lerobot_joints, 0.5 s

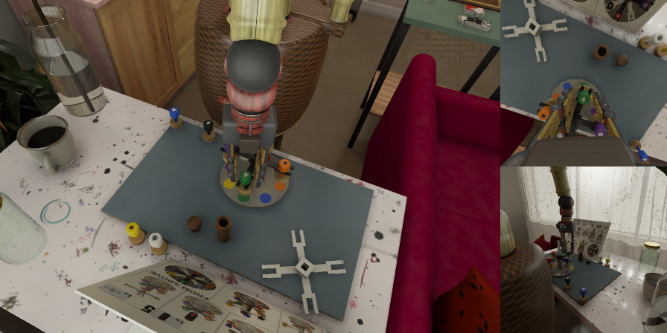R joints -23 12 39 110 0 19 -4, 422 168 119, 0 0 -100, 47 -89 0, 38. Torso joints 266. Camera 783 330 680, -55 -23 -80, -45 89 5
{"j1.pos": -23.2, "j2.pos": 11.9, "j3.pos": 39.1, "j4.pos": 109.7, "j5.pos": -0.2, "j6.pos": 19.1, "j7.pos": -4.4, "grip.pos": 29, "t1.pos": 265.9}

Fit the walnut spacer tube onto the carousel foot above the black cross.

{"j1.pos": -22.7, "j2.pos": 10.0, "j3.pos": 36.5, "j4.pos": 109.4, "j5.pos": -0.2, "j6.pos": 23.9, "j7.pos": -4.9, "grip.pos": 33, "t1.pos": 265.9}
